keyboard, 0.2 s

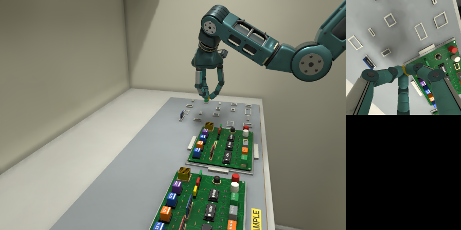R 114 266 817, 6 100 -2, 25 -3 -97, 3, tips 0 -9 151, 11 6 153, -7 4 150. Base. Camera 388, 0 38 92, 100 0 0

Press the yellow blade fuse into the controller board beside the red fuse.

> d5 f6 s42 x3
